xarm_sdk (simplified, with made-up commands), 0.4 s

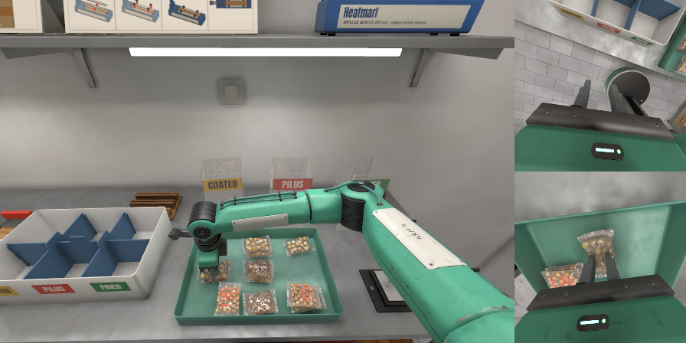R 507 63 844, 0 0 -100, 100 -7 0, 19. L 329 471 1125, 15 0 -99, 2 -100 0, 36. Base. Head -9 34. Camera 141 -11 1435, 81 -12 -57, -15 -99 0
right.set_servo_cartesian([506.9, 63.0, 843.7, 180.0, -0.1, 86.0])
right.set_gripper_position(150)
left.set_servo_cartesian([328.8, 471.3, 1125.2, 179.8, -8.4, 1.0])
left.set_gripper_position(275)
base.move(0.0, 0.0, 0.0)
head.move(-8.6, 34.4)

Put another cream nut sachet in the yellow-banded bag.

right.set_servo_cartesian([507.1, 63.1, 863.0, 180.0, -0.1, 86.0])
right.set_gripper_position(145)
left.set_servo_cartesian([328.8, 471.2, 1125.2, 179.9, -8.4, 1.0])
base.move(0.1, 0.0, 0.0)
